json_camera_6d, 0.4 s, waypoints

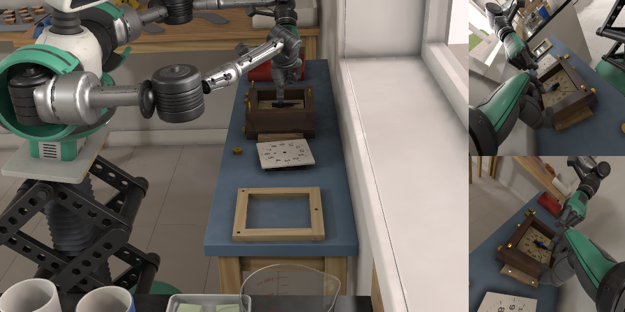R 120 -163 1522, 7 82 57, 8 -58 81, 20, tips 17 23 107, 17 71 108, 7 44 74, -10 40 66, -21 39 60. L 134 -233 1658, 5 93 36, 10 -36 93, 20, tips 17 -22 107, 17 -72 108, 7 -43 74, -10 -40 66, -21 -39 60. Base. Camera 1552, -7 -88 -47
{"right": {"position": [0.120, -0.163, 1.522], "rotation": [-0.995, 0.014, 0.103, 0.076, -0.579, 0.812], "gripper": 0.020, "thumb": [0.017, 0.023, 0.107], "index": [0.017, 0.071, 0.108], "middle": [0.007, 0.044, 0.074], "ring": [-0.010, 0.040, 0.066], "little": [-0.021, 0.039, 0.060]}, "left": {"position": [0.134, -0.233, 1.658], "rotation": [-0.994, 0.016, 0.110, 0.097, -0.361, 0.927], "gripper": 0.020, "thumb": [0.017, -0.022, 0.107], "index": [0.017, -0.072, 0.108], "middle": [0.007, -0.043, 0.074], "ring": [-0.010, -0.040, 0.066], "little": [-0.021, -0.039, 0.060]}, "base": [0.000, 0.000, 0.000]}

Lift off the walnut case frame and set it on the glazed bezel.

{"right": {"position": [0.124, -0.104, 1.552], "rotation": [-0.995, 0.014, 0.103, 0.076, -0.579, 0.812], "gripper": 0.020, "thumb": [0.016, 0.022, 0.107], "index": [0.016, 0.072, 0.108], "middle": [0.007, 0.044, 0.074], "ring": [-0.010, 0.040, 0.066], "little": [-0.021, 0.039, 0.059]}, "left": {"position": [0.139, -0.175, 1.688], "rotation": [-0.994, 0.018, 0.110, 0.096, -0.362, 0.927], "gripper": 0.020, "thumb": [0.016, -0.022, 0.107], "index": [0.016, -0.072, 0.108], "middle": [0.007, -0.043, 0.074], "ring": [-0.010, -0.040, 0.066], "little": [-0.021, -0.039, 0.060]}, "base": [0.000, 0.000, 0.000]}
